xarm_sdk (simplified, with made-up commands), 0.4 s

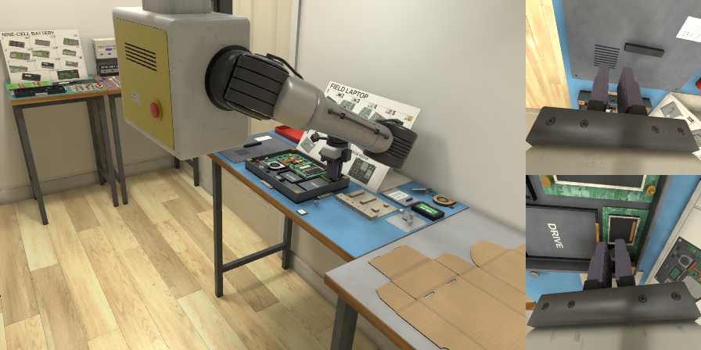R 519 -40 47, 0 0 -100, 98 18 0, 9. L 439 392 125, 0 0 -100, 100 -8 0, 15. Base. Camera -433 -840 624, 57 70 -44, 79 -62 3
right.set_servo_cartesian([519.0, -39.7, 46.6, -179.9, 0.0, 100.3])
right.set_gripper_position(81)
left.set_servo_cartesian([438.6, 392.1, 124.6, 179.9, 0.1, 85.4])
left.set_gripper_position(135)
base.move(0.0, 0.0, 0.0)

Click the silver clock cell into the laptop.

right.set_servo_cartesian([519.0, -39.7, 42.2, -179.8, 0.0, 100.2])
right.set_gripper_position(70)
left.set_servo_cartesian([438.6, 392.0, 124.6, 179.9, 0.2, 85.4])
base.move(0.0, -0.1, 0.0)
